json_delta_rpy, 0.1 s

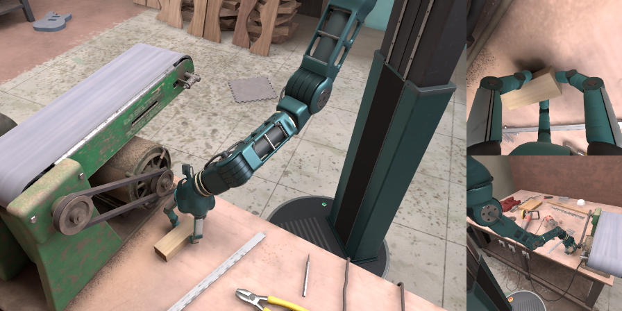R 554 212 23, 21 -1 -98, -90 38 -20, 46, tips 0 -32 152, 25 15 152, -28 16 152. Camera 563 789 787, -16 -72 -67, -98 21 0

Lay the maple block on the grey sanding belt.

{"arm": {"grip": 0.21}}
